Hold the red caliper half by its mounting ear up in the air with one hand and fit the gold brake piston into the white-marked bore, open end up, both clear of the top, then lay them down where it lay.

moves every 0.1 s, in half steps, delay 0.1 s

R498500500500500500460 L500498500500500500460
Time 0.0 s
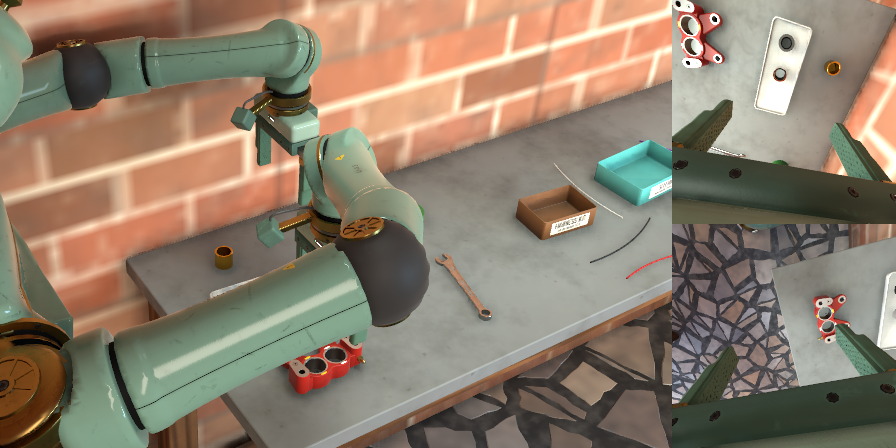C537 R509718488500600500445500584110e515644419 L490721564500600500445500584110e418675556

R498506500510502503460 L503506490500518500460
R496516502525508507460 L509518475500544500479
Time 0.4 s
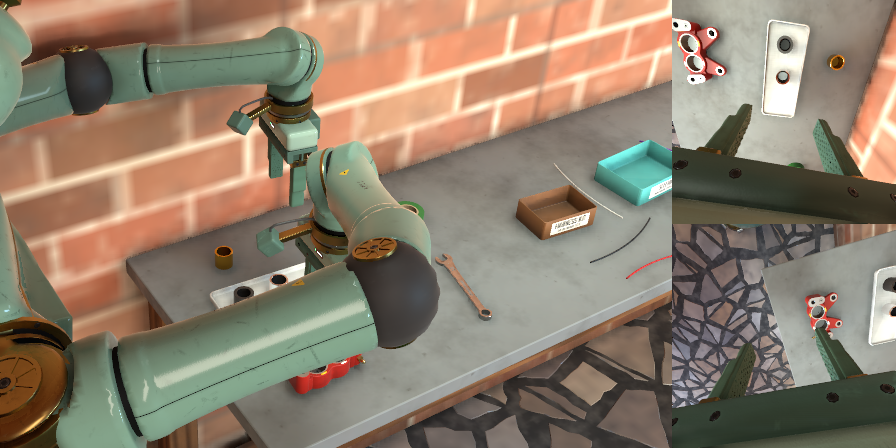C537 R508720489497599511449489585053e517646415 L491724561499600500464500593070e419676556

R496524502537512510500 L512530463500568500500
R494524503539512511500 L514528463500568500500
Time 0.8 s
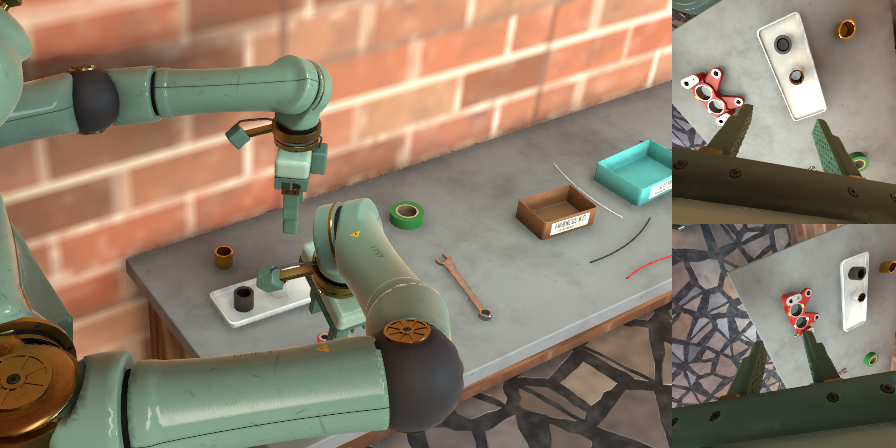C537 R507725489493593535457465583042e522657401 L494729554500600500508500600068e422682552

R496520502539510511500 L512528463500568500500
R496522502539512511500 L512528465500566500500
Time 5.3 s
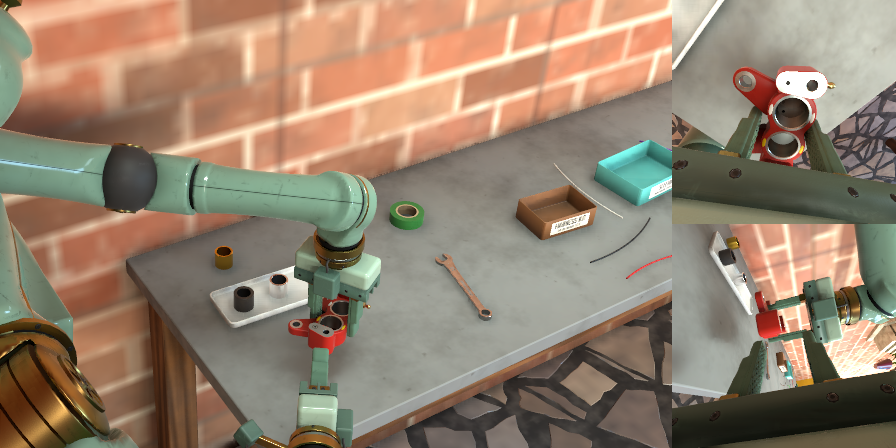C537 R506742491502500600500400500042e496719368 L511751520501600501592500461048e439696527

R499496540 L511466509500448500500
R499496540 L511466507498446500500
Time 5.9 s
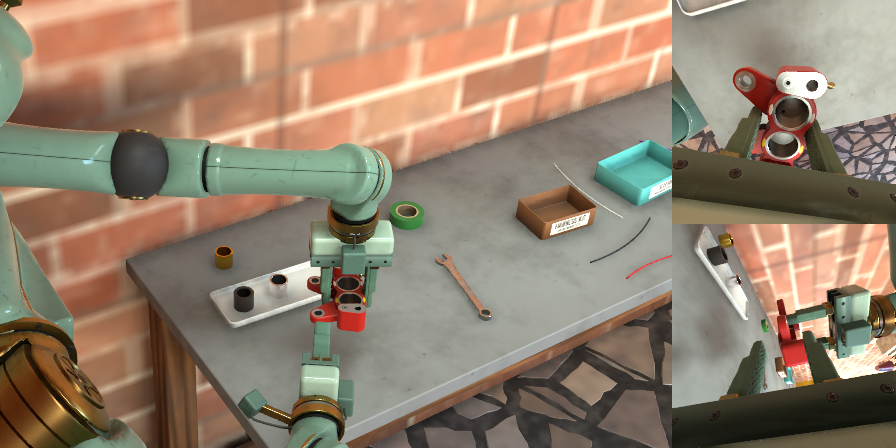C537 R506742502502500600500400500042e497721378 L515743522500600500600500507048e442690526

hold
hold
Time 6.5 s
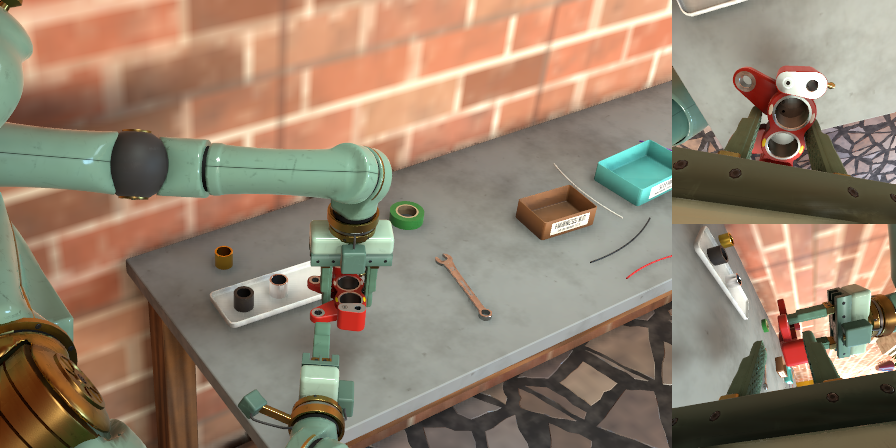C537 R506742501502500600500400500042e497721378 L515743522500600500600500507048e442690526

R500498554 L500498502
R501500546
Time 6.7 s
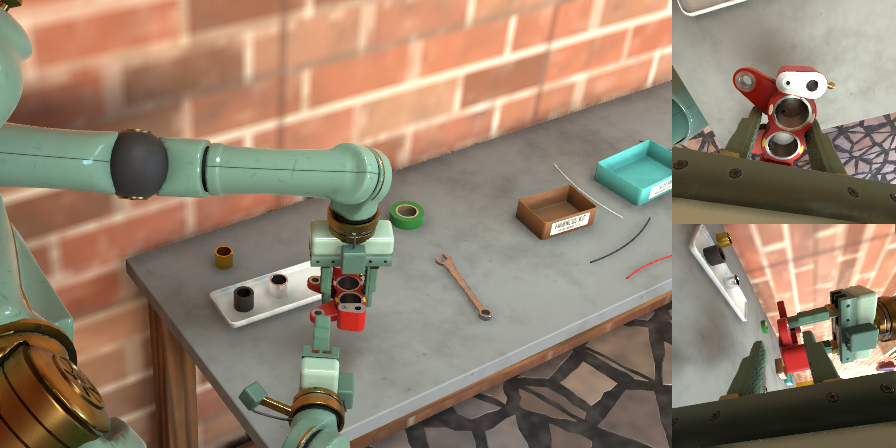C537 R506742505502500600500400500042e497722383 L515743522500600500600500507048e442690526

R501500530
R500498516
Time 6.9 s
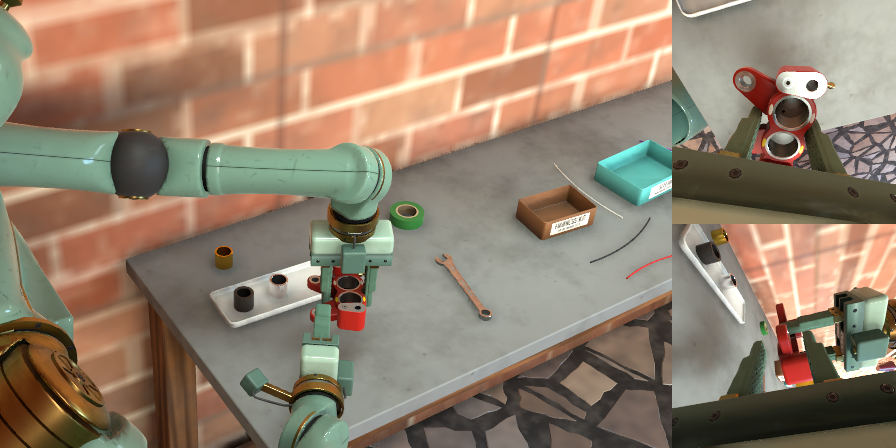C537 R506742512503500600500400500042e496722388 L515743523500600500600500507048e442690526

R499498506
hold
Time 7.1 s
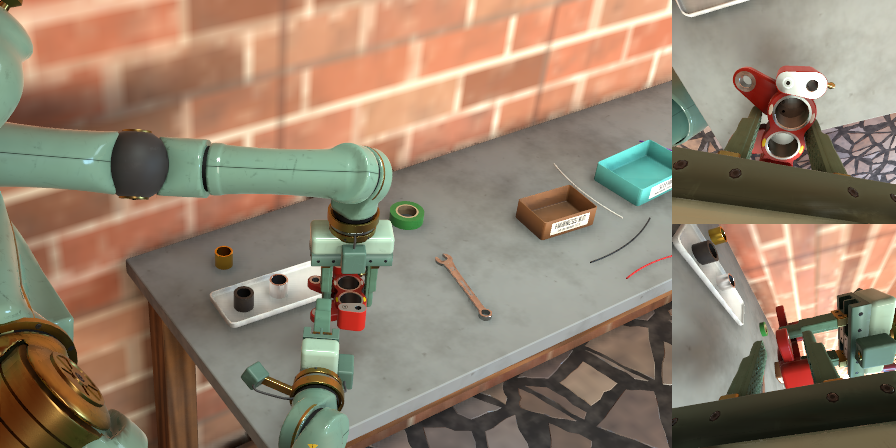C537 R506742514503500600500400500042e496722390 L515743522500600500600500507048e442690526

hold
R500498500500500500460
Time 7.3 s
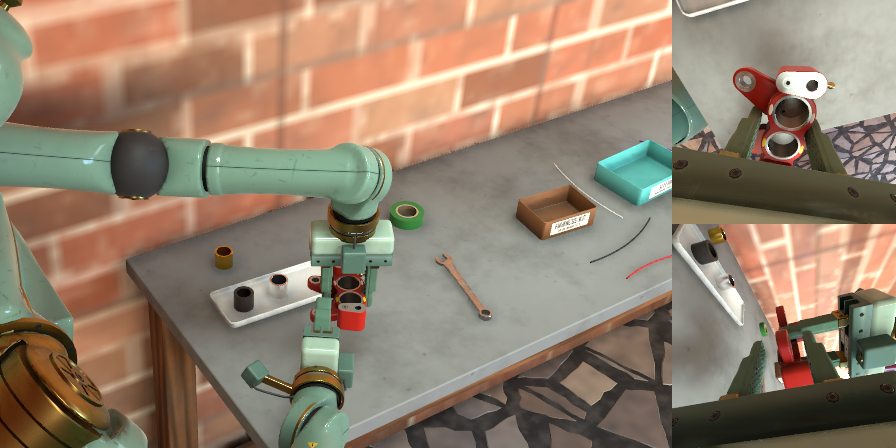C537 R506742514503500600500400500042e496722390 L515743522500600500600500507048e442690526

R498500500500500500460
R498500500500500500464
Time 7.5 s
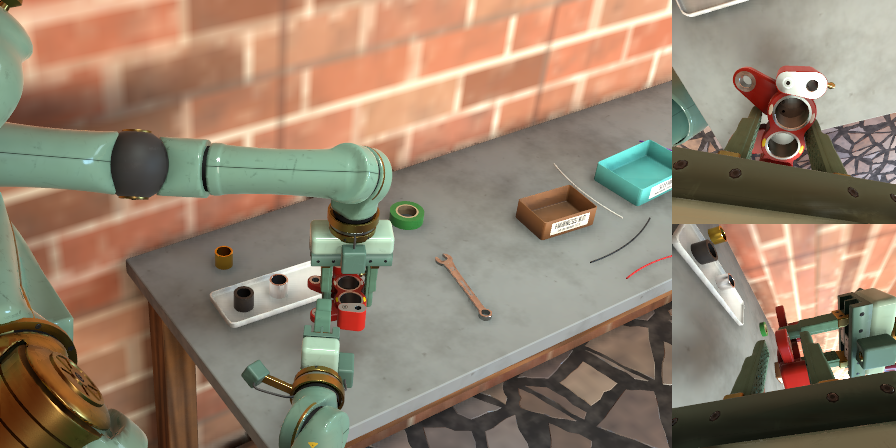C537 R506742514503500600500400500036e496722390 L515743522500600500600500507048e442690526

hold
hold
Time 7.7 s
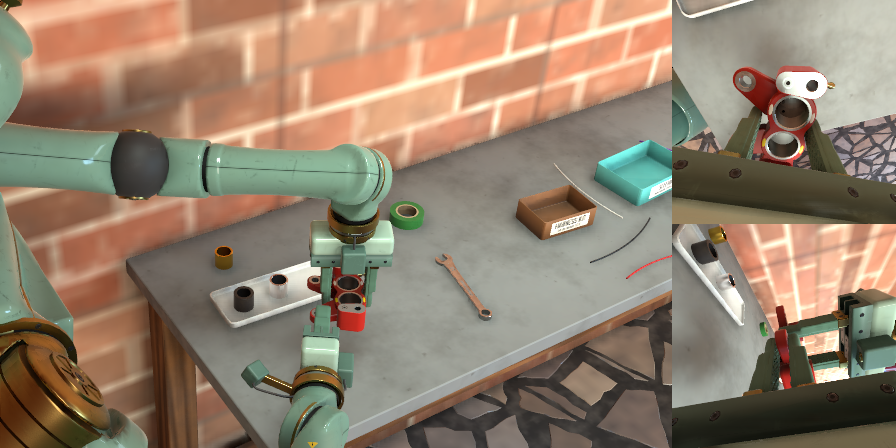C537 R506742514503500600500400500012e496723390 L515743522500600501600500507048e442690526

hold
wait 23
L498496498500500500518
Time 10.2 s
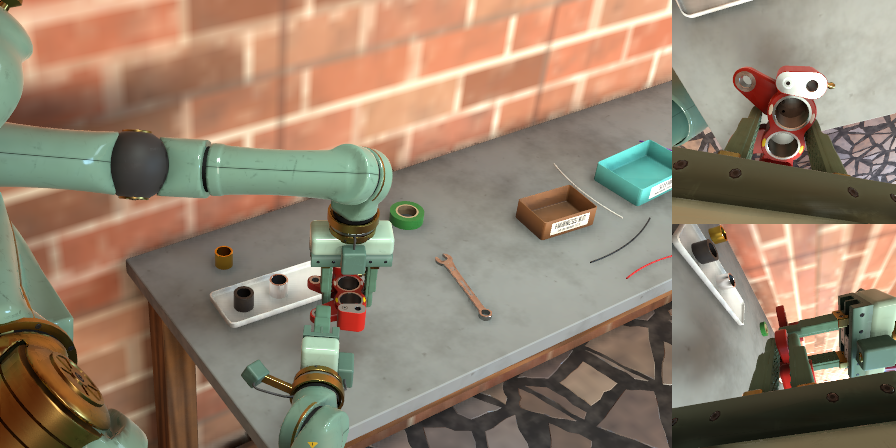C537 R506742514503500600500400500012e496723390 L515743522500600501600500507048e442690526

hold
hold
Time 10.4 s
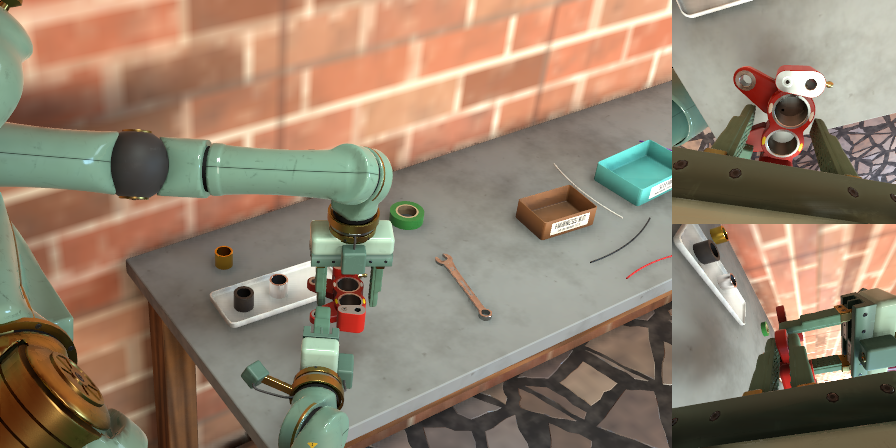C537 R506742514503501600501400501012e496723390 L515743522500600501600500507066e442690526

hold
L498478502
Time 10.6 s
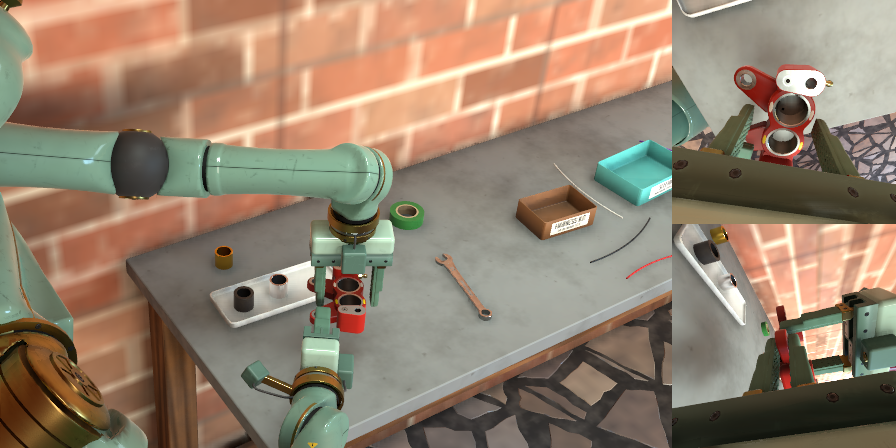C537 R506742514503501600501400501012e496722390 L515743522500600501600500507066e442690526

L496440504500498500500
L475432523502488500486
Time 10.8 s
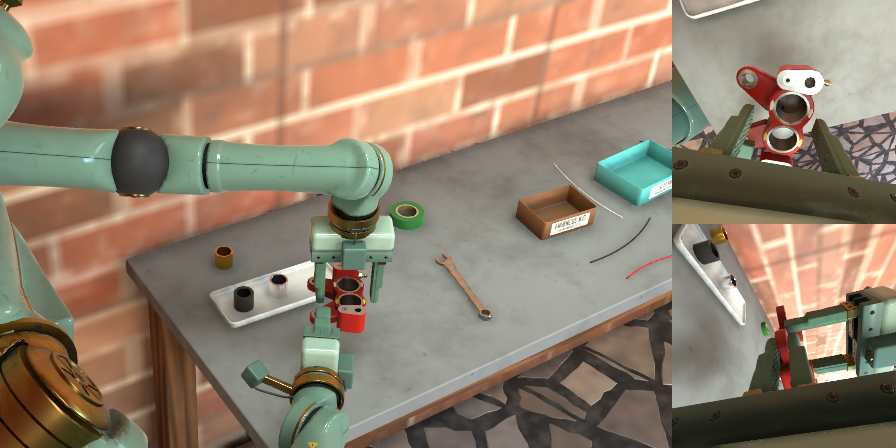C537 R506742514503501600501400501012e496723390 L515739522500600501600500507066e442690527

L441456560506474501500
L413492589510462503500
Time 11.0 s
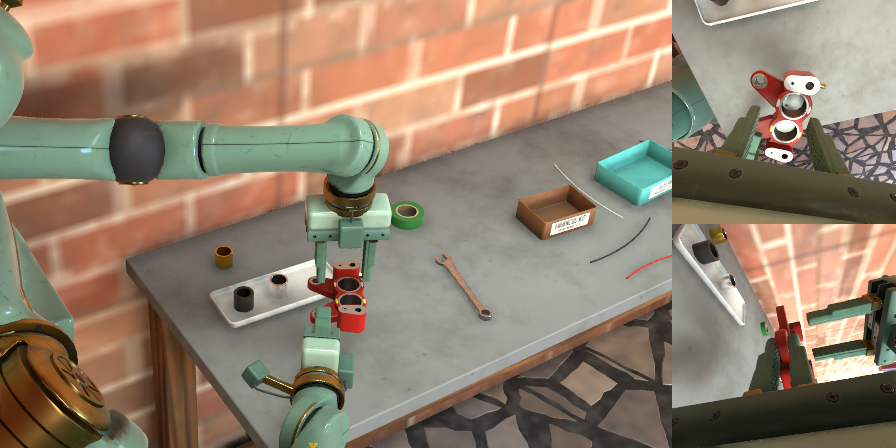C537 R506742514503501600501400501012e496722390 L511732526500600502599499513052e441687530

L404512600511454507500
L411530594513448510500
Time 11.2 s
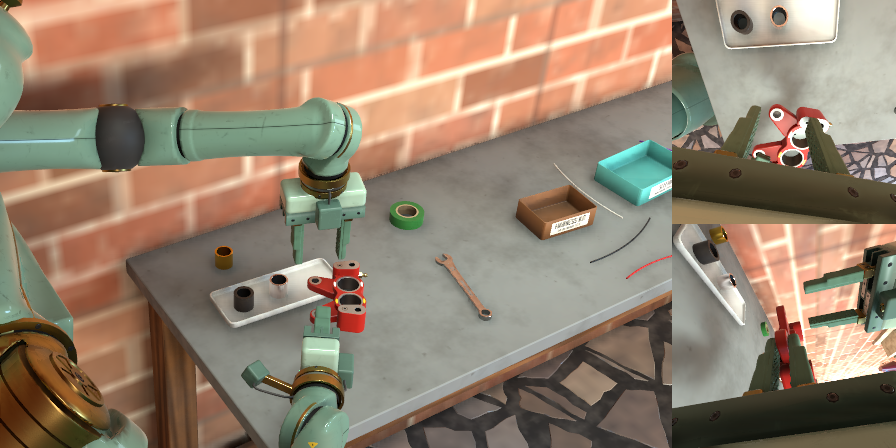C537 R506742514503501600500400501012e496722390 L502732536499600506596499528052e433689540

R500496498 L417546591513444512500
L422558586511442513500
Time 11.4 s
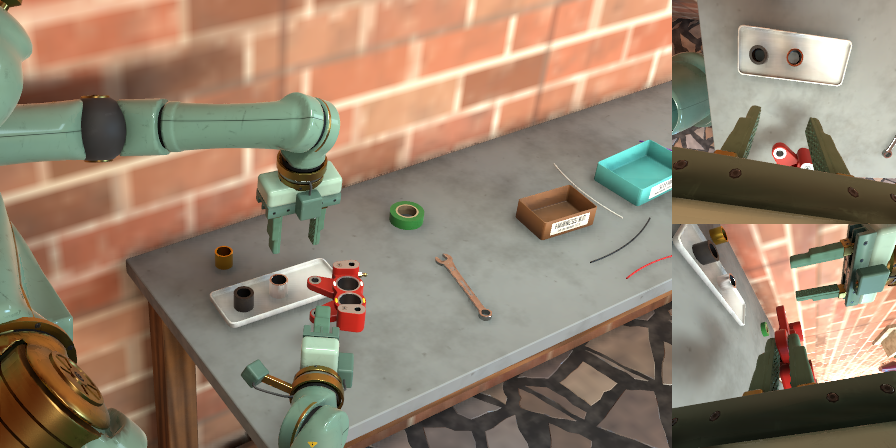C537 R506742514503501600500400501012e496722390 L493736546494599510589501546052e426690546

L426562584510444515500
L428562582513444514500
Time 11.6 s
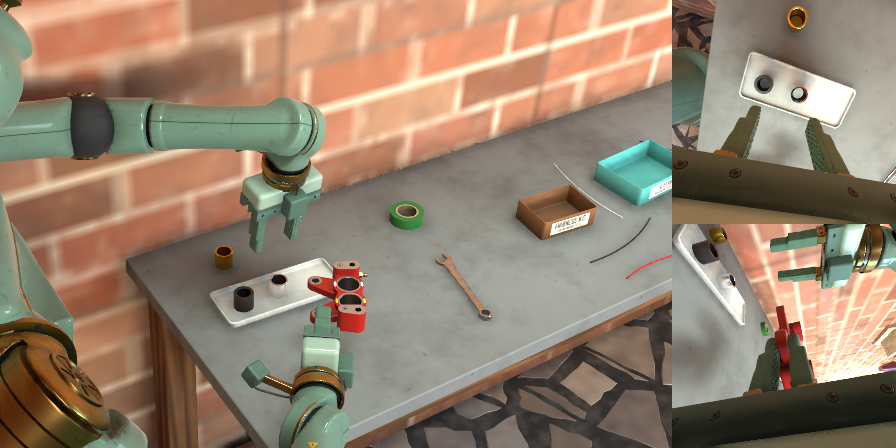C537 R506742514503501600500400501012e496722390 L485743555487598512577503564052e420691550

L431562579513444514500
L429562578513444514500
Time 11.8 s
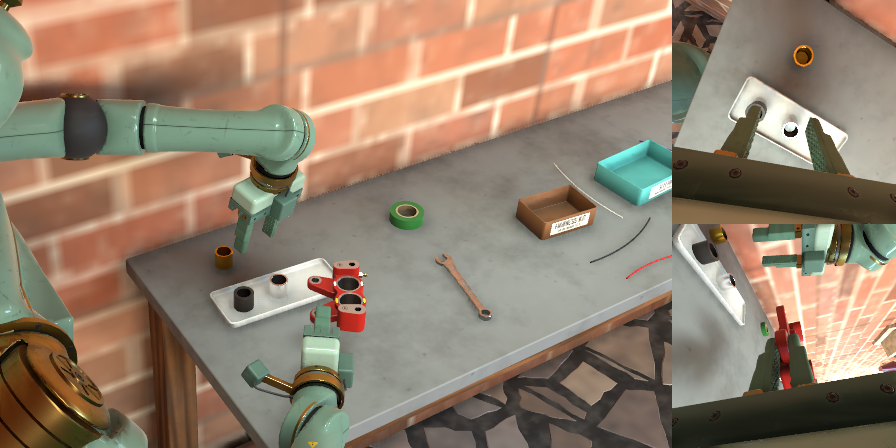C537 R506742514503501600500400501012e496722390 L477749564479597513562503579052e417692552

L430562581513442512500
L445546562511456509500
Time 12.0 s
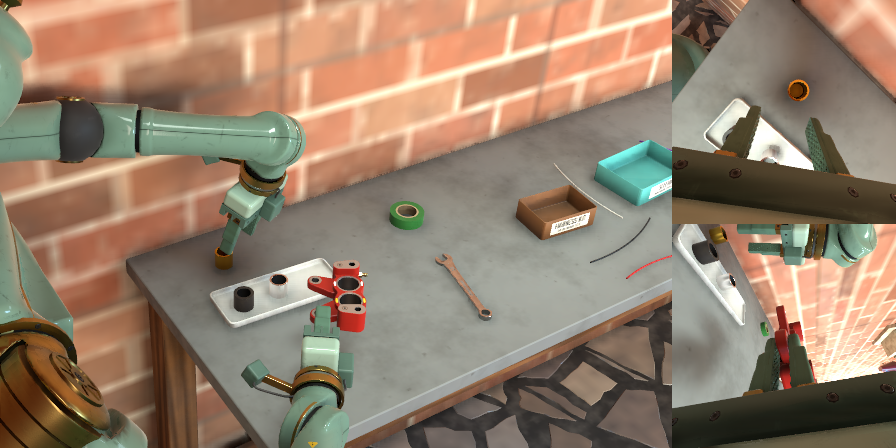C537 R506742514503501600500400501012e496722390 L472755570473596512548503588052e415694552

L473520529506480505500
hold
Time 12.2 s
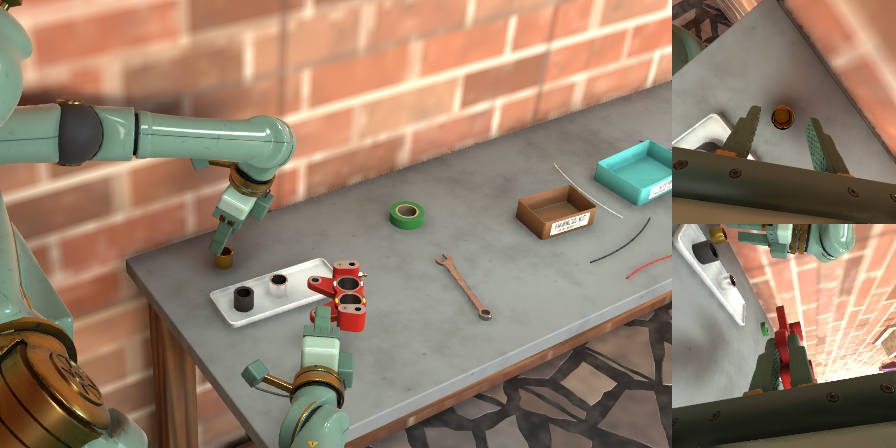C537 R506742514503501600500400501012e496722390 L465761578467594510530501595052e414695552

L500498498
hold
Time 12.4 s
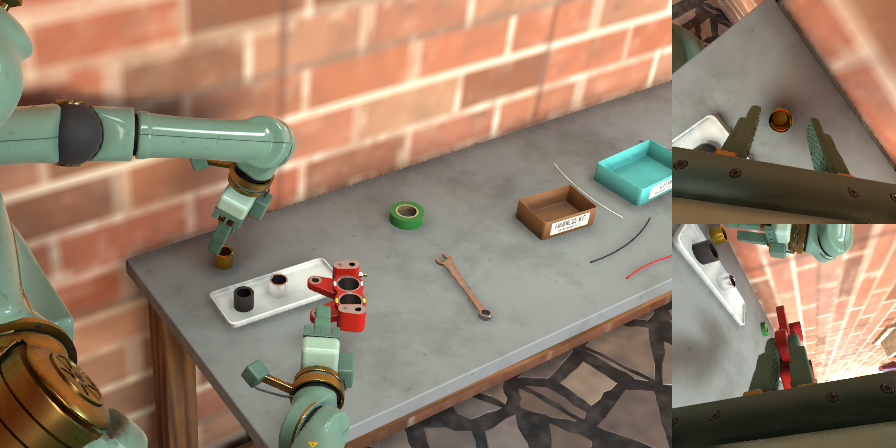C537 R506742514503501600500400501012e496722390 L465761578467594510530500595052e414695552

L502512498500500500500
L507534495
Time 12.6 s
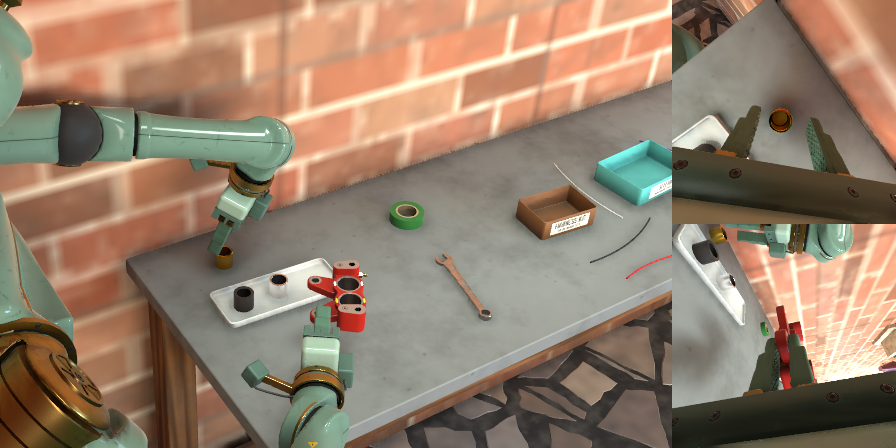C537 R506742514503501600500400501012e496722390 L464761578467594510530500595052e414695552

L509540495500500500492
L504528496
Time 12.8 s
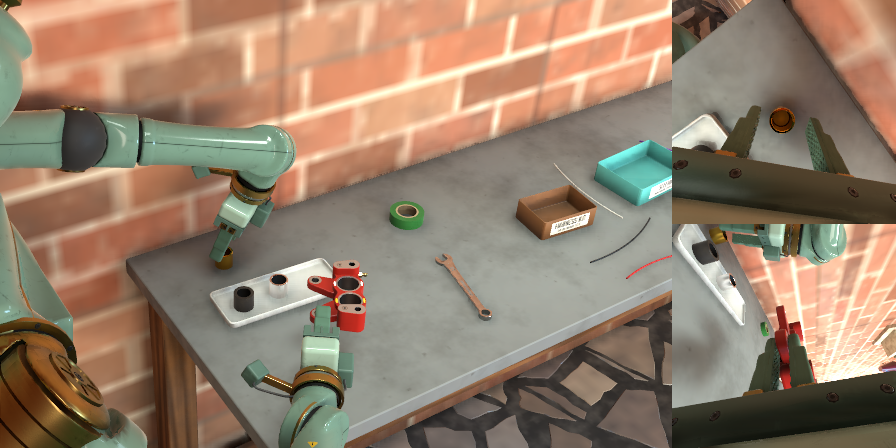C537 R506742514503501600500400501012e496722390 L465766578467594510530501595047e416696550

L500514498
hold
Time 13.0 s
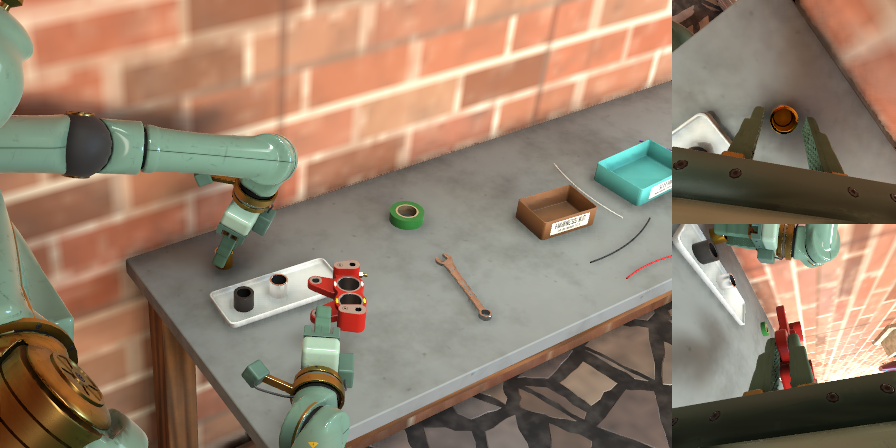C537 R506742514503501600500400501012e496722390 L466768578467594510530501595044e418698548

L500500500500500498460
L500498500500500500460
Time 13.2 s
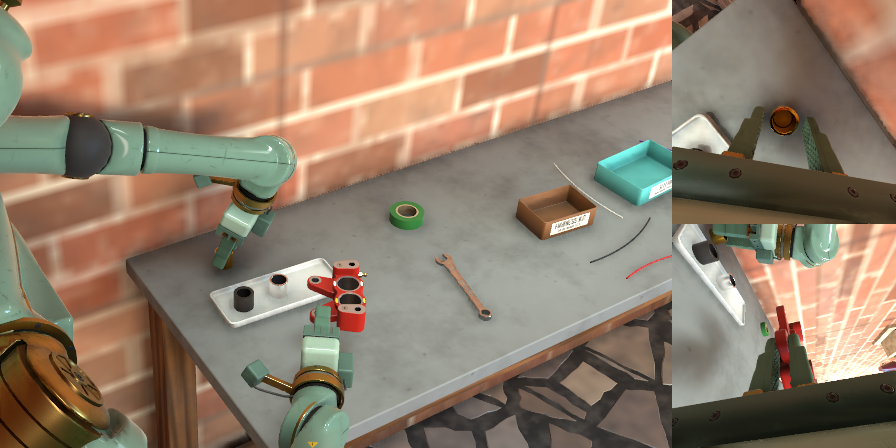C537 R506742514503501600500400501012e496722390 L466769578467594510530500595044e418698548

L500498500500500500490
L500498498500500500490
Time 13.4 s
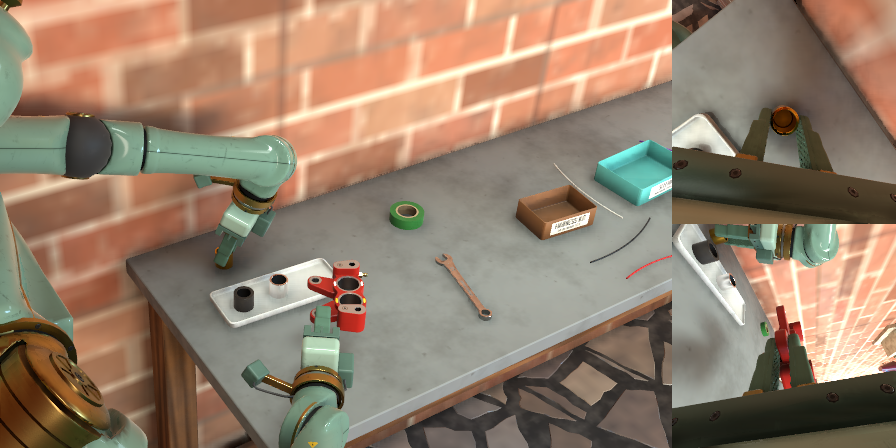C537 R506742514503501600500400501012e496722390 L466769578467594510530500595029e418698548

L498496498500500500490
L498494498
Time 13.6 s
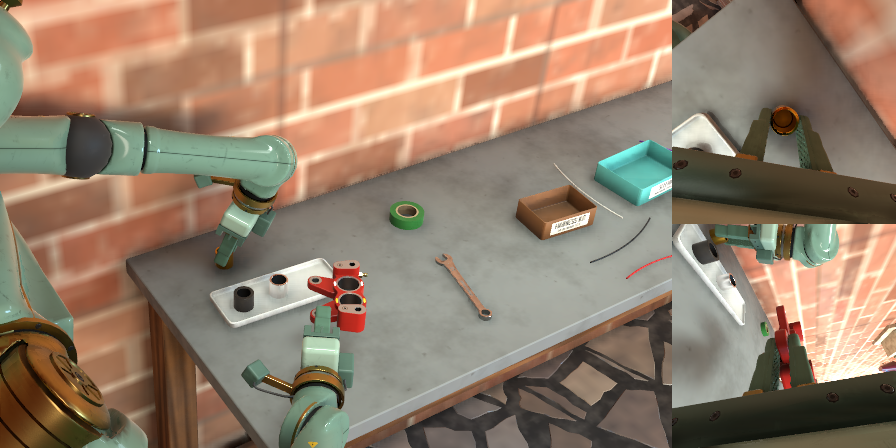C537 R506742514503501600500400501012e496722390 L466769578467594510530500595029e418698548

L500476498500502500500
L505448494500504498500
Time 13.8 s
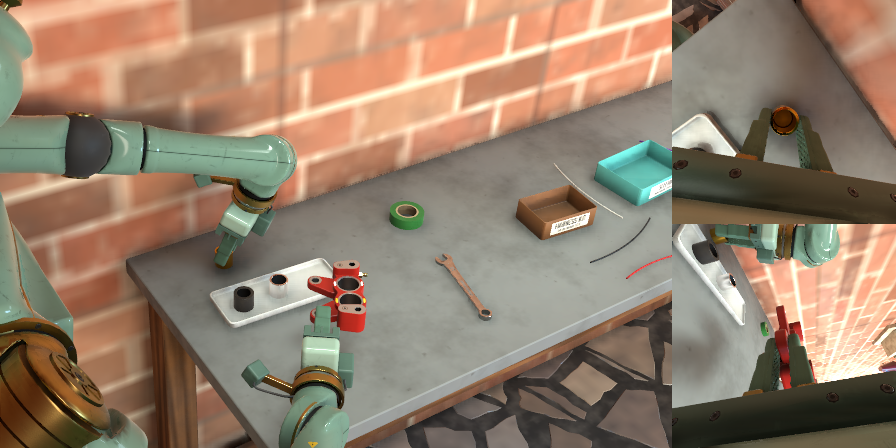C537 R506742514503501600500400501012e496722390 L466768578467594510530500595029e418698548

L516430480498514496500
L533432457493530493500
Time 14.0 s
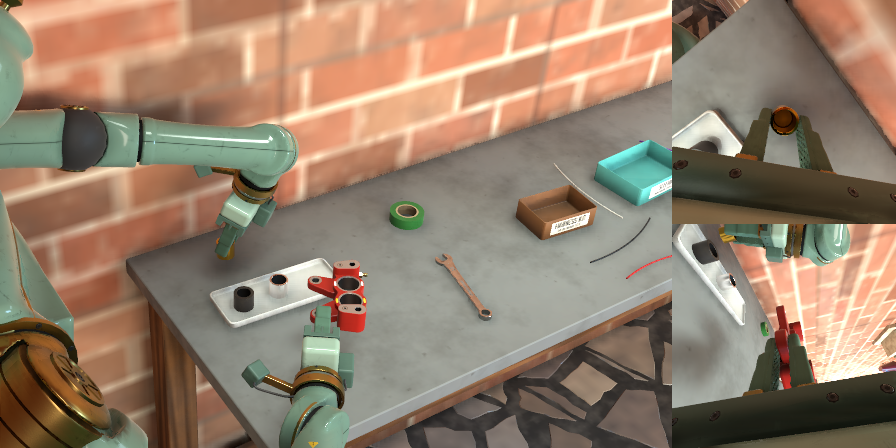C537 R506742514503501600500400501012e496722390 L467761577468594511533500595029e416696550

L549432439491542493500
L556432432489546491500
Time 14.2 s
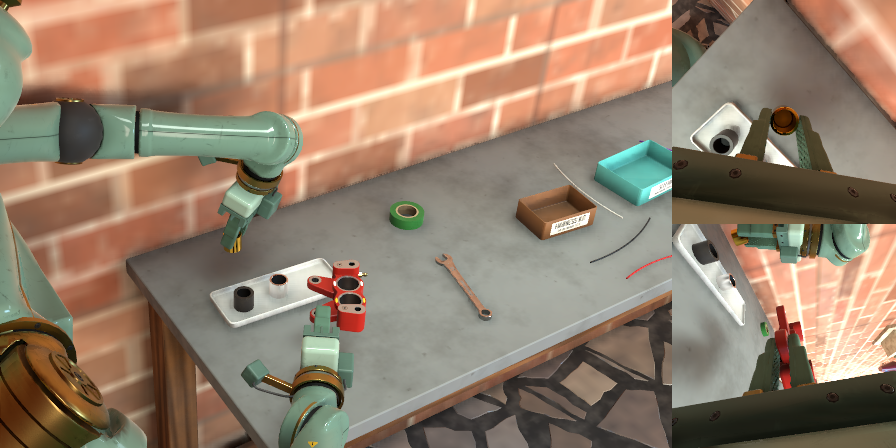C537 R506742514503501600500400501012e496722390 L470756573472595512541501591029e415695552

L559432428489550491500
L559432428489550491500
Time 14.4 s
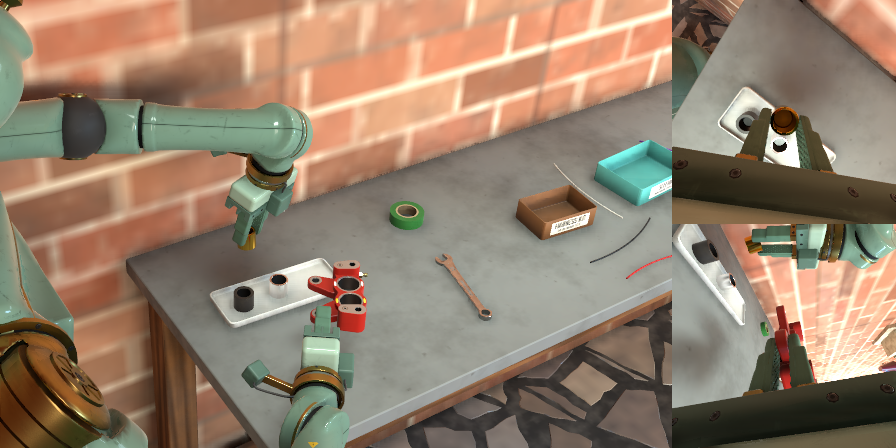C537 R506742514503501600500400501012e496722390 L477747565478597513560502580029e416693552

L559434428489548489500
L559432428489550489500
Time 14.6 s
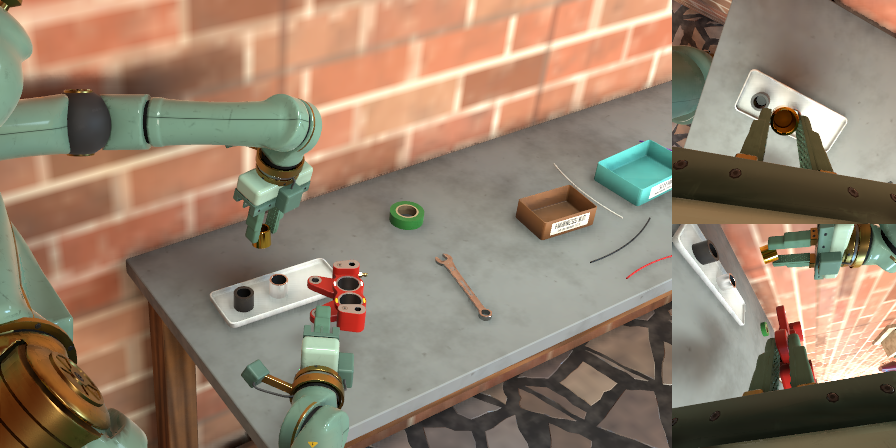C537 R506742514503501600500400501012e496722390 L484740557484598513574503567029e419691551

L557438428491548491500
L561444428497546494500
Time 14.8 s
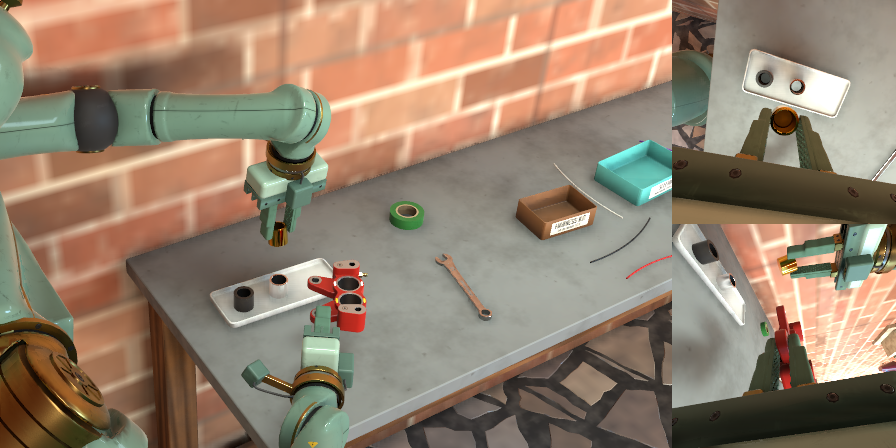C537 R506742514503501600500400501012e496722390 L490733550491599512585502553029e422688550

L566458431506544497500
L570476434516540502500
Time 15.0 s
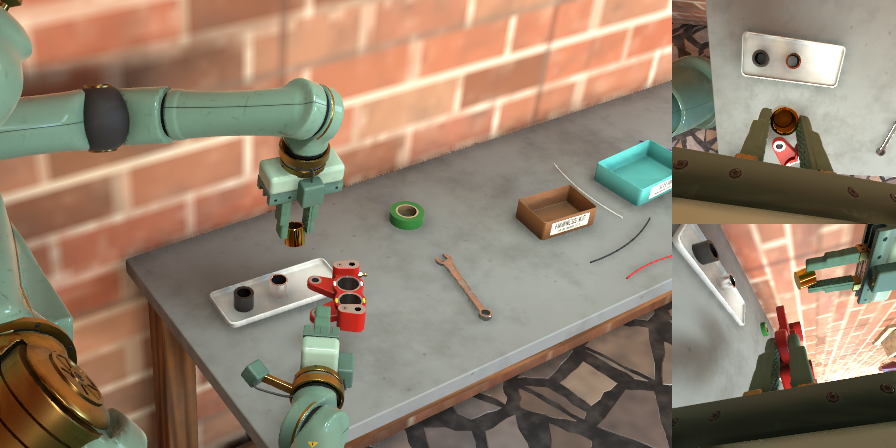C537 R506742514503501600500400501012e496722390 L495729544494599512591501542029e427686547

L570492438524536505500
L571498440528534505500
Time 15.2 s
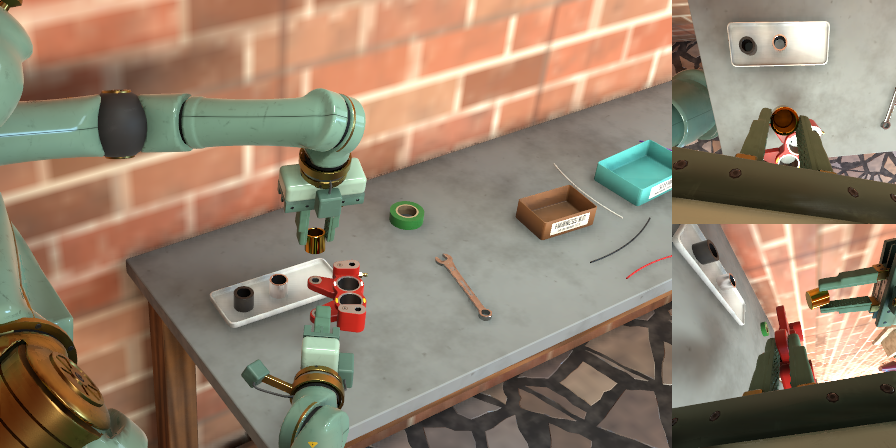C537 R506742514503501600500400501012e496722390 L504726535495598520597500524029e435684541

L560506453524526503500
L533518472516514500500
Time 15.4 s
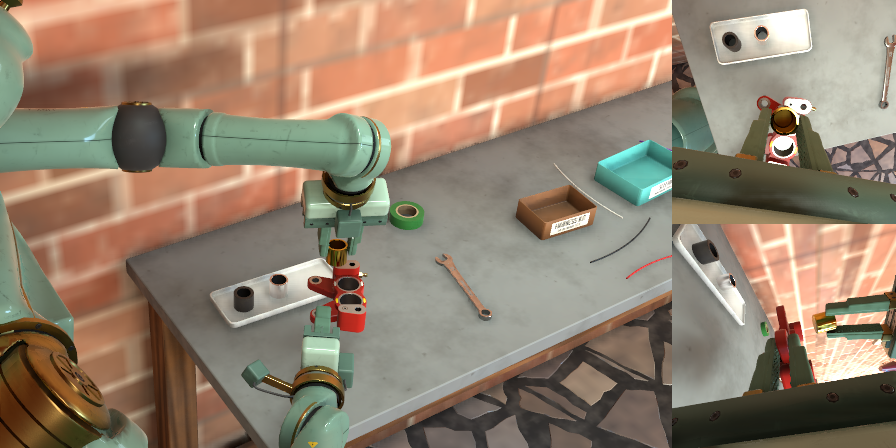C537 R506742514503501600500400501012e496722390 L510726530495596527599501514029e442682531

L513522489508506499500
hold
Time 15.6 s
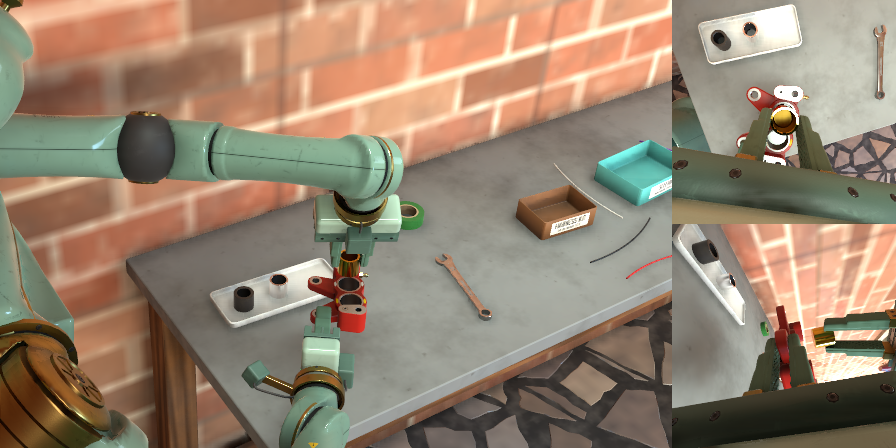C537 R506742514503501600500400501012e496722390 L515728527497594534600500508029e446682525

hold
hold
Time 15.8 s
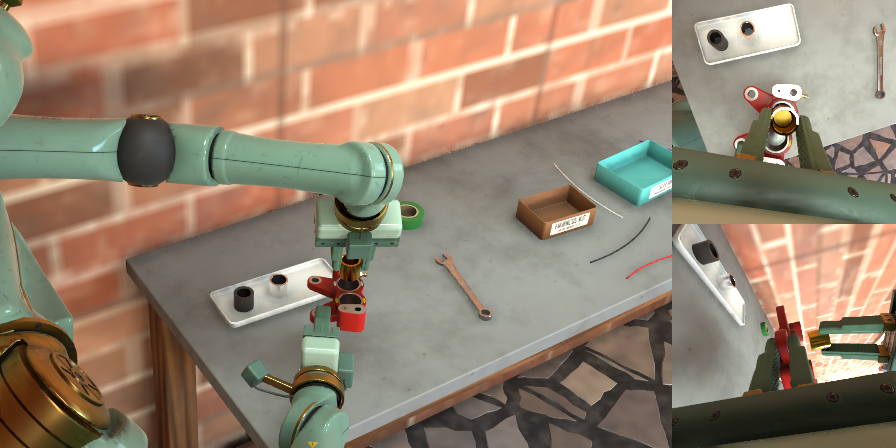C537 R506742514503501600500400501012e496722390 L515729527497594535600500507029e446683524

hold
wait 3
L496498498
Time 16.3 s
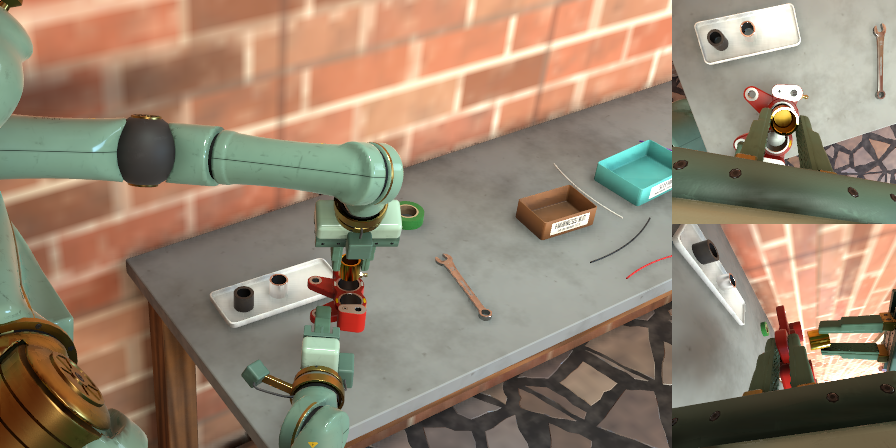C537 R506742514503501600500400501012e496722390 L515729527497594535600500508029e446683524

hold
L498498500
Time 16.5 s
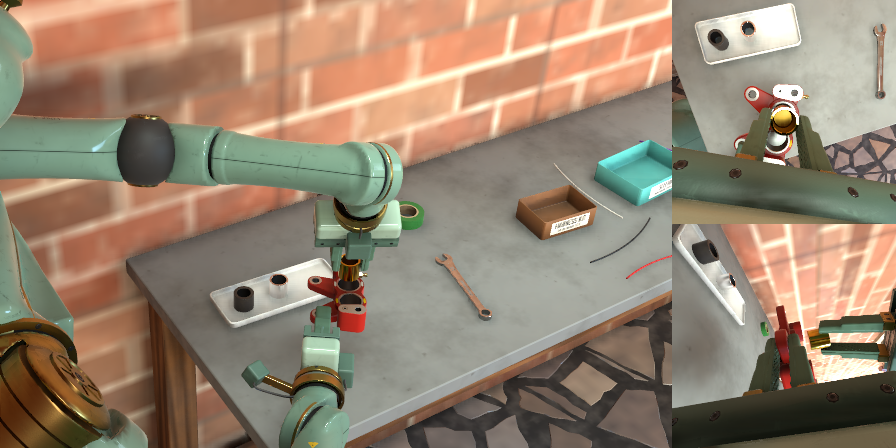C537 R506742514503501600500400501012e496722390 L515729527497594535600500508029e446683524

hold
L500502500
L500510500498500500500
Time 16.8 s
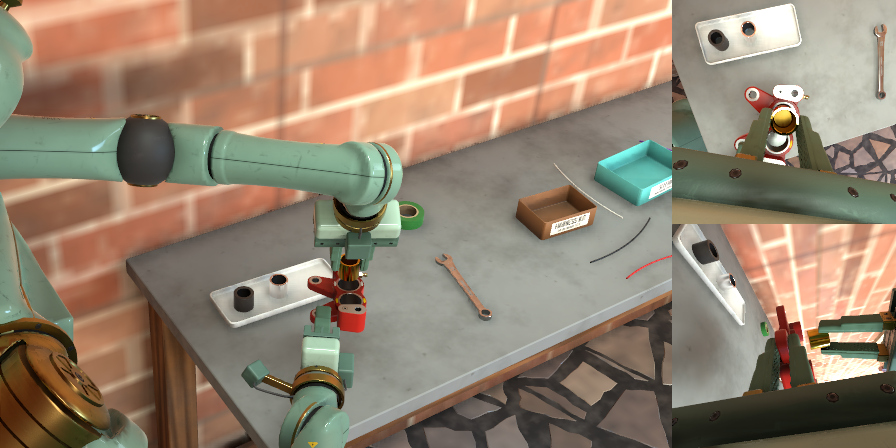C537 R506742514503501600500400501012e496722390 L515729527497594535600500508029e446683524

L500516500
L500514502498500500500
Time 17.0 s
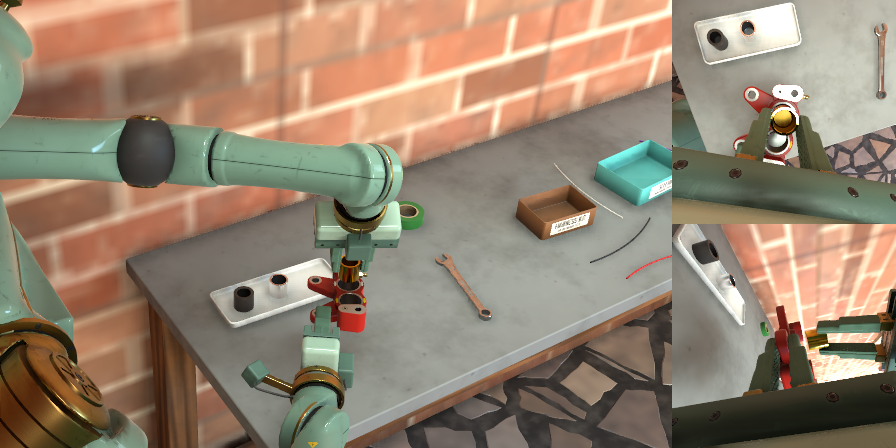C537 R506742514503501600500400501012e496722390 L515731527497594534600500508029e446684524

L498512500
L498508500
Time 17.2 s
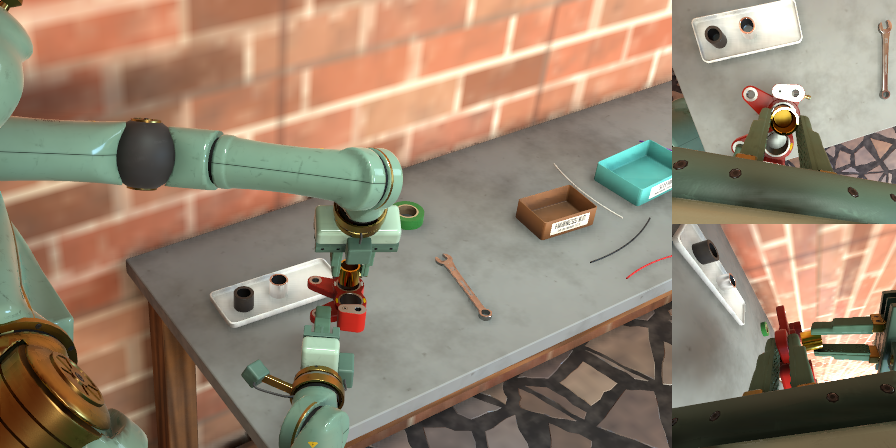C537 R506742514503501600500400501012e496722390 L515732527497594534600500508029e446684524

L498508500
L500510498
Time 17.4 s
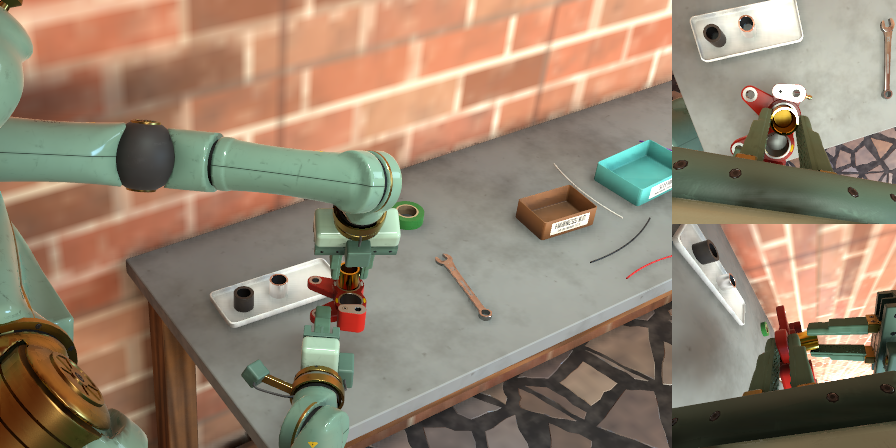C537 R506742514503501600500400501012e496722390 L515734527497594533600500508029e445685524

L498512498
L498512498
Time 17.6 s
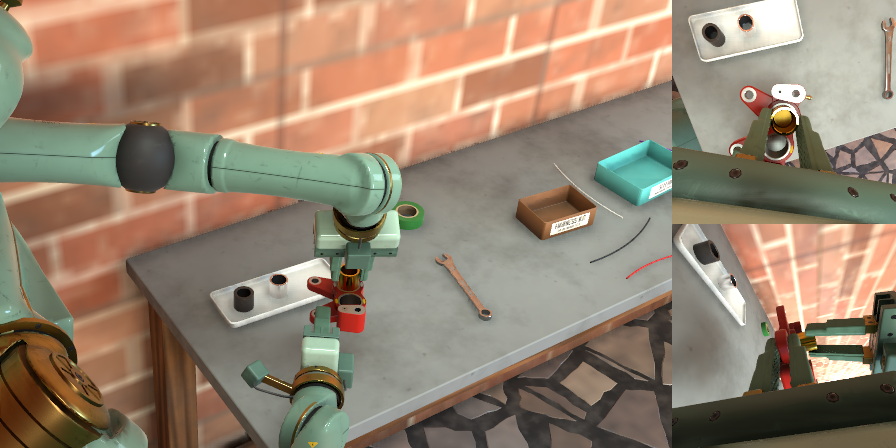C537 R506742514503501600501400501012e496722390 L515735527497594533600500508029e445685523

L498510500
hold
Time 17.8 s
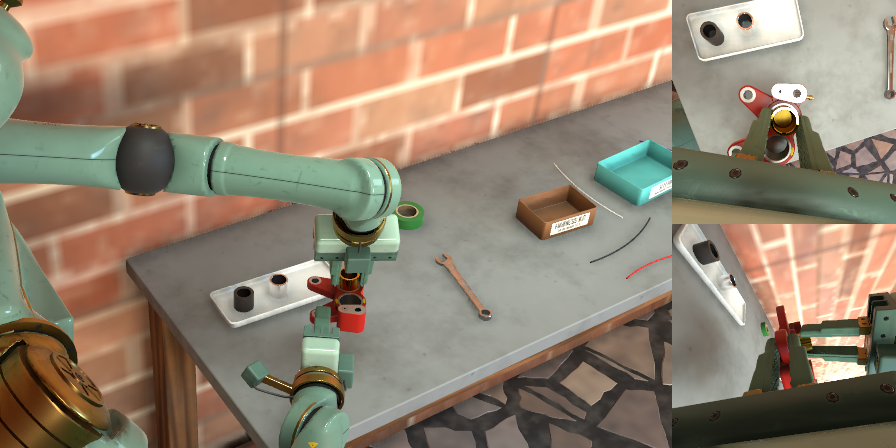C537 R506742514503501600500400501012e496722390 L515736527497594533600500508029e445686523

hold
hold
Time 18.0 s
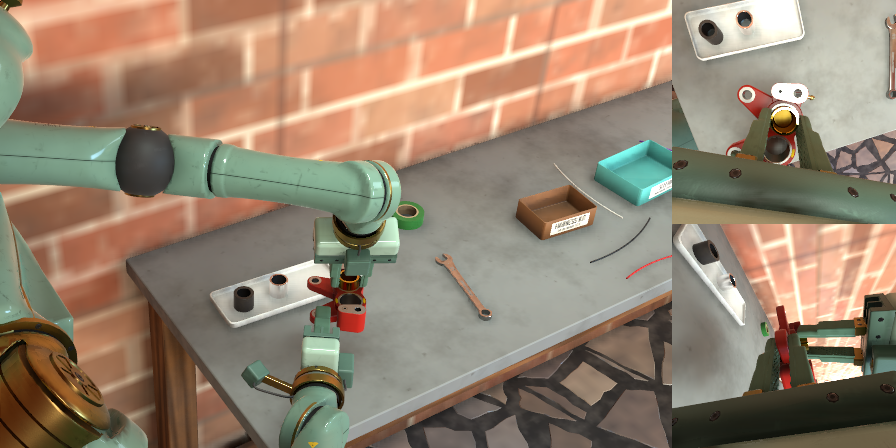C537 R506742514503501600500400501012e497722390 L515737527497594533600500508029e445686523

hold
hold
L498496498
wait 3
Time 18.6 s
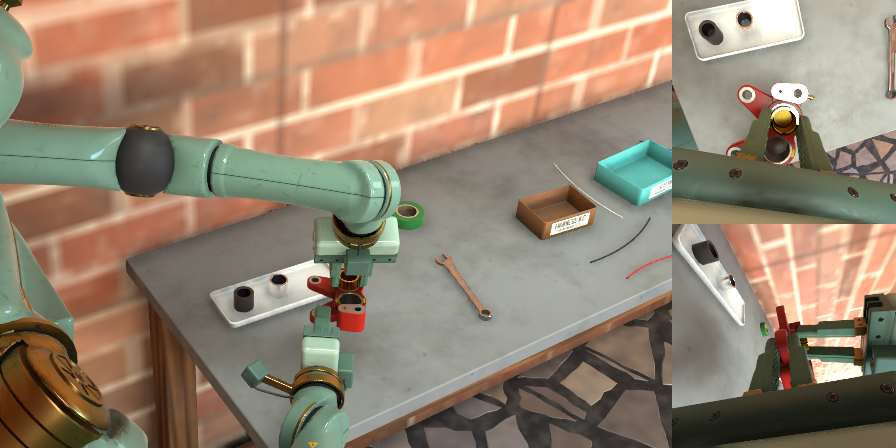C537 R506742514503500600500400500012e496722390 L515737527497594533600500508029e445686523

L498498498500500500537
hold
